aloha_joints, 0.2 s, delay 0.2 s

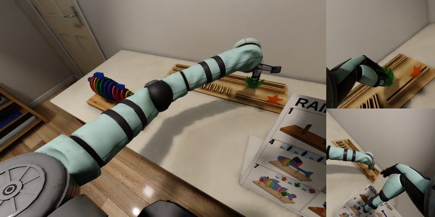R joints 154 62 -85 110 141 -109 116, 422 -61 1177, 0 1 -100, 100 0 0, 81, tips 13 -11 103, 18 88 105, 3 89 106. L joints 89 19 -47 54 61 -68 68, 734 -42 884, 10 -28 -95, -99 9 -13, 0, tips 13 -32 105, 18 -45 106, 4 -44 106. Torso joints 147. Base. Head 30 37. Camera 202 43 1251, 51 40 -76, 48 -87 -13
[1.562, 0.328, -0.816, 0.947, 1.061, -1.187, 1.190, 0.01, 0.013, -0.032, 0.105, 0.018, -0.045, 0.106, 0.004, -0.044, 0.106, 2.693, 1.088, -1.484, 1.929, 2.461, -1.895, 2.021, 1.00, 0.013, -0.011, 0.103, 0.018, 0.088, 0.105, 0.003, 0.089, 0.106, 0.147, 0.000, 0.000, 0.000, 0.523, 0.647]

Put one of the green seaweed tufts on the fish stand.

[1.567, 0.339, -0.829, 0.959, 1.069, -1.175, 1.195, 0.00, 0.013, -0.038, 0.103, 0.018, -0.043, 0.105, 0.004, -0.042, 0.104, 2.694, 1.087, -1.484, 1.928, 2.462, -1.896, 2.021, 1.00, 0.013, -0.011, 0.103, 0.018, 0.089, 0.104, 0.003, 0.089, 0.106, 0.147, 0.000, 0.000, 0.000, 0.523, 0.647]
